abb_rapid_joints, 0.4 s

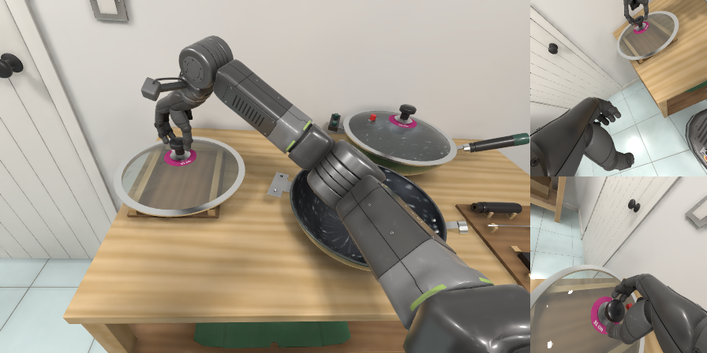R joints 87 24 -51 68 58 -80 12, 678 -145 124, 0 0 -100, 93 38 0, 44, tips 14 17 124, 28 74 126, 7 76 126, -10 42 62, -22 41 56. L joints 96 55 -52 114 90 -107 36, 422 240 202, -25 9 -96, -91 33 26, 67, tips 15 -6 124, 21 -88 126, 4 -87 125, -12 -88 122, -27 -87 110. Torso joints 205. Base. Head -30 33. Camera 138 -44 460, 65 -42 -64, -50 -87 7
T_ROB_R: MoveAbsJ [86.5,23.8,-51.4,68.2,57.9,-80.5,11.8], vmax, fine, tool0;
T_ROB_R: g_MoveTo 43.6;
T_ROB_R: Set_thumb [13.9,16.6,124.5];
T_ROB_R: Set_index [28.2,74.0,125.8];
T_ROB_R: Set_middle [7.1,76.4,125.6];
T_ROB_R: Set_ring [-10.2,42.2,61.8];
T_ROB_R: Set_little [-21.9,40.9,55.7];
T_ROB_L: MoveAbsJ [95.9,55.1,-51.8,113.6,90.4,-106.8,36.3], vmax, fine, tool0;
T_ROB_L: g_MoveTo 66.7;
T_ROB_L: Set_thumb [14.5,-5.9,124.4];
T_ROB_L: Set_index [21.2,-87.8,125.6];
T_ROB_L: Set_middle [4.1,-87.3,125.2];
T_ROB_L: Set_ring [-12.1,-87.5,122.0];
T_ROB_L: Set_little [-27.0,-86.9,109.8];
Set_torso [205.3];
Set_base [0.0,0.0,0.0];
Set_head [-30.0,33.1];

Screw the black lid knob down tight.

T_ROB_R: g_MoveTo 18.4;
T_ROB_R: Set_thumb [9.3,31.5,123.3];
T_ROB_R: Set_index [29.0,61.2,124.6];
T_ROB_R: Set_middle [12.4,68.4,124.3];
T_ROB_R: Set_ring [-10.2,42.2,62.0];
T_ROB_R: Set_little [-21.2,41.0,54.9];
T_ROB_L: g_MoveTo 66.6;
T_ROB_L: Set_thumb [14.7,-6.4,124.4];
T_ROB_L: Set_index [21.1,-88.4,125.5];
T_ROB_L: Set_middle [4.2,-87.8,125.2];
T_ROB_L: Set_little [-27.6,-90.2,108.3];
Set_base [-0.1,-0.1,0.0];
